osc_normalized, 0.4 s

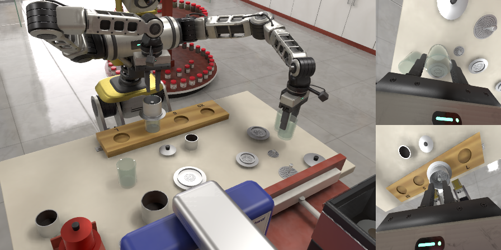R 298 -65 198, 1 0 -100, -26 -97 0, 20. L 561 326 97, 1 0 -100, 26 -97 0, 57. Base. Camera 1175 -475 737, -69 44 -58, 51 86 4

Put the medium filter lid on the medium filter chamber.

[0.502, 0.054, -0.015, -0.044, -0.190, 0.088, 0.32, -0.352, -0.199, 0.139, 0.000, 0.000, 0.000, 0.16, 0.000, 0.000, 0.000]
